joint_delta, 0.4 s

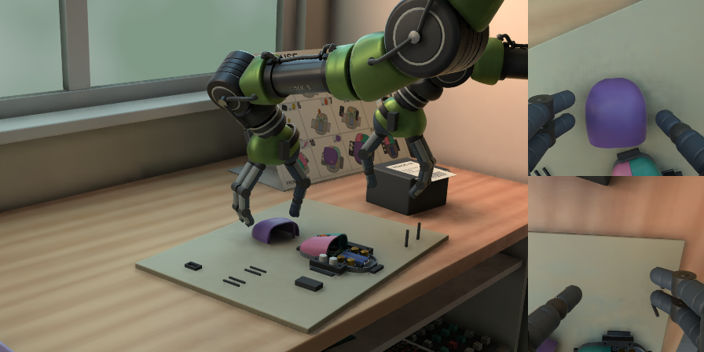R joints -35 -11 103 -20 -57 -148, 406 -31 92, 0 0 -100, -99 -15 0, 62, tips 0 -40 146, 12 39 147, -12 39 146. L joints -2 20 60 36 -96 64, 546 139 51, 2 0 -100, -44 -90 -1, 74, tips 0 46 146, 12 -45 147, -12 -45 147. Torso joints 734. Base. Camera -137 1069 457, 58 -77 -29, -79 -61 3

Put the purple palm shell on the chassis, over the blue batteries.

R500499501500500500501t500500500i500501500m500501500 L502516440502537474501t500500500i500500500m500500500 B500500500
